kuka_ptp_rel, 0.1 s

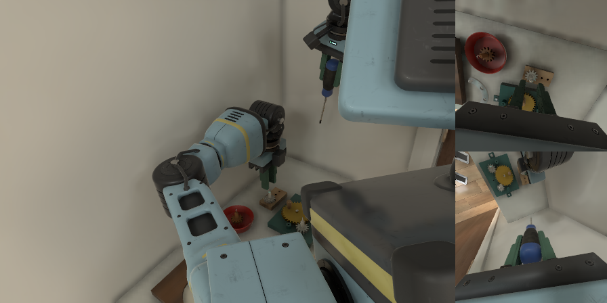R joints 141 9 -89 61 -84 95 -73, 618 -47 363, 28 -1 -96, 78 58 23, 29. L joints 108 19 -84 69 -99 90 -89, 606 116 83, 0 0 -100, 66 -75 0, 24. Torso joints 406. Base. Camera -118 282 695, 83 -7 -56, -15 -98 -9

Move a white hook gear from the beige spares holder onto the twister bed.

R: GRIP(0.4)
L: PTP_REL {A1 -0.58, A2 -0.13, A3 -0.25, A4 -0.30, A5 -0.36, A6 -0.64, A7 -0.14}
